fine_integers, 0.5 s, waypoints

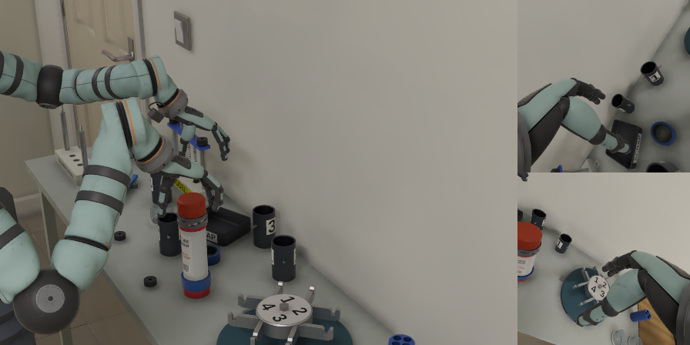R 429 -205 1100, 1 11 -99, 100 -3 1, 76, tips 13 -5 105, 18 83 106, 3 85 105. L 543 98 1054, 0 0 -100, -99 12 0, 76, tips 13 5 104, 18 -83 105, 4 -84 105. Base. Camera 131 -1403 1712, 31 86 -41, 94 -34 -2
42895,-20478,110019,-21950,-21367,-1327,7607,1281,-473,10455,1775,8337,10554,343,8451,10523,54299,9785,105355,-20792,23540,74,7576,1296,475,10443,1773,-8327,10538,351,-8395,10520,0,0,0

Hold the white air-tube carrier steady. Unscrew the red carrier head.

44731,-14174,102491,-20223,-17290,-7131,7589,1281,-573,10455,1772,8324,10513,343,8351,10523,52409,5927,105969,-13437,28441,-42,7157,1296,275,10443,1773,-8127,10538,348,-8190,10522,22,-12,0
